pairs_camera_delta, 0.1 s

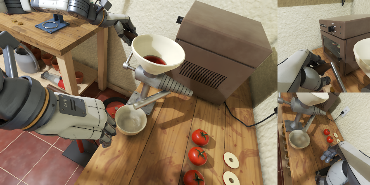R -112 86 324, -18 65 74, 92 -16 36, 40, tips 15 19 124, 21 74 125, 4 75 125, -12 75 122, -27 77 110. L -32 -212 614, 44 66 60, -55 73 -40, 14, tips 15 -34 125, 22 -68 128, 4 -58 126, -12 -57 122, -27 -59 109. Camera 1421, 18 -65 -74

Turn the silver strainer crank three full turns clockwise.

R: position x=-1 y=+1 z=-1 rotation rx=+0.0 ry=+0.0 rz=+0.0 grip=+1 thumb thumb_x=+0 thumb_y=+0 thumb_z=+0 index index_x=+0 index_y=+0 index_z=+0 middle middle_x=+0 middle_y=+0 middle_z=+0 ring ring_x=+0 ring_y=+0 ring_z=+0 little little_x=+0 little_y=+0 little_z=+0 | L: position x=-24 y=+34 z=-64 rotation rx=-0.4 ry=+0.1 rz=+1.2 grip=-10 thumb thumb_x=+0 thumb_y=-3 thumb_z=-1 index index_x=-1 index_y=+16 index_z=-4 middle middle_x=+0 middle_y=+1 middle_z=+0 ring ring_x=+0 ring_y=+0 ring_z=+0 little little_x=+0 little_y=+0 little_z=+0
